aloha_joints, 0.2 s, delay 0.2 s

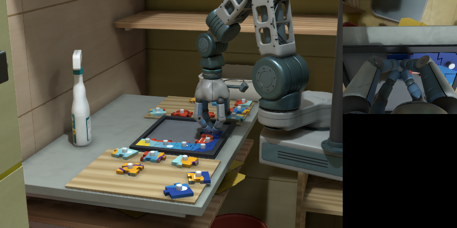R joints -73 89 5 138 1 37 -77, 357 81 44, 0 -1 -100, 50 87 -1, 9, tips 0 -14 157, 14 0 157, 0 14 157, -14 0 157. Torso joints 550. Base. Camera -466 1528 614, 53 -79 -30, -83 -55 -2
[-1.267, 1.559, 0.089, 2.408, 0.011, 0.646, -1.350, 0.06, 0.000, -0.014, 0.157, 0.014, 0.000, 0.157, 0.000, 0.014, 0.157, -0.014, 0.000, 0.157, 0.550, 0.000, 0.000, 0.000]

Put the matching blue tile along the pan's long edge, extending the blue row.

[-1.263, 1.557, 0.114, 2.416, 0.010, 0.612, -1.350, 0.00, 0.000, -0.006, 0.153, 0.003, 0.000, 0.151, 0.000, 0.003, 0.151, -0.003, 0.000, 0.151, 0.550, 0.000, 0.000, 0.000]
